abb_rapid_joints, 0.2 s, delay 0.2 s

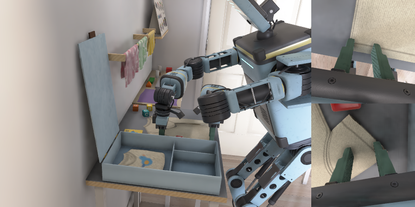R joints 101 -10 -96 52 -98 79 -108, 528 95 20, 0 0 -100, 14 99 0, 35. L joints 102 22 -108 129 -112 80 -78, 290 62 19, 0 1 -100, -14 -99 -1, 30. Torso joints 430. Base. Camera 573 1206 648, -1 -92 -38, -100 0 4
T_ROB_R: MoveAbsJ [100.9,-10.4,-95.8,52.2,-98.1,79.4,-107.8], vmax, fine, tool0;
T_ROB_R: g_MoveTo 35.2;
T_ROB_L: MoveAbsJ [102.4,22.4,-107.6,128.5,-112.0,80.4,-78.1], vmax, fine, tool0;
T_ROB_L: g_MoveTo 29.8;
Set_torso [430.5];
Set_base [0.0,0.0,0.0];

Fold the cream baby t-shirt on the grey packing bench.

T_ROB_R: MoveAbsJ [100.1,-10.8,-96.2,51.1,-98.4,78.7,-108.4], vmax, fine, tool0;
T_ROB_L: MoveAbsJ [101.8,22.4,-108.2,127.9,-112.9,79.9,-78.4], vmax, fine, tool0;
Set_base [-0.1,0.2,0.0];
